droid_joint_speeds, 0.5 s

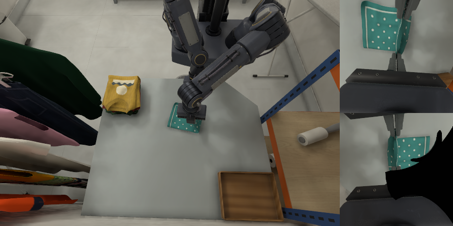R joints -16 32 0 129 89 -21 -72, 416 -110 98, 39 6 -92, -13 -98 -12, 3. L joints -30 74 18 54 -40 75 -132, 519 -129 98, 1 13 -99, 13 98 13, 2. Torso joints 535. Base. Camera 817 -208 817, -42 -3 -91, -3 100 -2

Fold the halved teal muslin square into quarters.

[0.35, 0.07, 0.07, 0.10, -0.88, 0.05, 0.66, 1.00, -0.13, 0.23, -0.03, -0.26, -0.02, 0.07, 0.02, 0.96, 0.000, 0.000, 0.000, 0.000]
